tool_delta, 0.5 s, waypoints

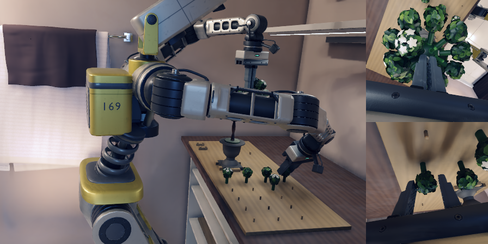R 390 416 1032, -26 82 51, -89 0 -46, 38. L 241 133 1101, 0 100 0, -87 0 -49, 4. Base. Camera 1255, 1 25 97, 100 -6 0

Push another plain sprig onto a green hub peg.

R503502504500500500500 L500500500500500487496 B500500500
